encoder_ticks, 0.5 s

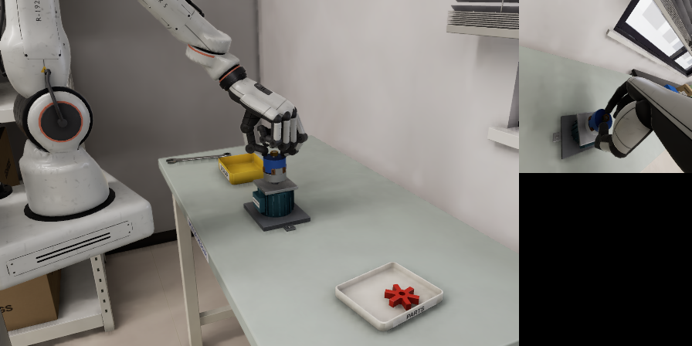R joints 3 -3 138 -69 40 88, 494 -118 950, 0 -1 -100, 57 -82 1, 13, tips 24 42 154, 25 91 156, 9 62 105, -14 57 94, -30 55 85. Torso joints 526. Camera -153 -892 1314, 57 73 -37, 78 -62 -4
2083,2015,3616,1265,2506,3053,13,24,42,154,25,91,156,9,62,105,-14,57,94,-30,55,85,526

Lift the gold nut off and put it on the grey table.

2076,2024,3607,1264,2529,3069,3,24,49,154,25,83,156,9,62,105,-14,57,95,-30,55,85,526
